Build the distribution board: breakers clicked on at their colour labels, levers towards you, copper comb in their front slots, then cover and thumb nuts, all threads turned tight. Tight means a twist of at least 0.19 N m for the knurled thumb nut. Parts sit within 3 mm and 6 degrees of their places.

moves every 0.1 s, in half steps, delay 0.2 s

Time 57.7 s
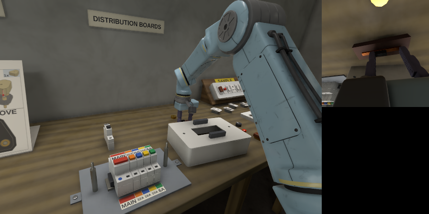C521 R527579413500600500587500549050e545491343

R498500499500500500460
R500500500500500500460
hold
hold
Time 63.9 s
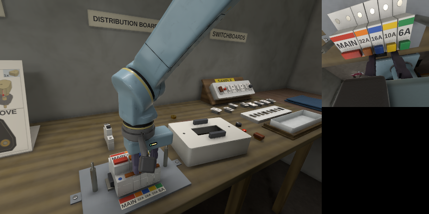C521 R492570327500600500588500548032e541465292

R496490499
R497470498
R500452500500498500500
R503444502
R511454513500492500506
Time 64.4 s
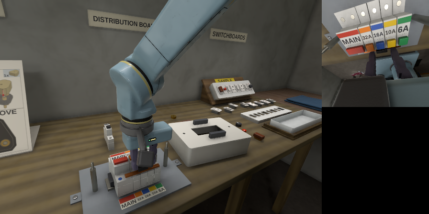C521 R492566327500600500588499548032e542464290

R523472526500480500500
R539490545500466500500
R556498562500456500500
R567500575500448500500
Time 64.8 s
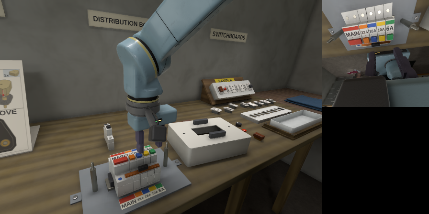C521 R495557331500600500582500558038e547463286

R574500582500440500500
R577500588500438500500
R577500588500438500500
R579502589501438498500
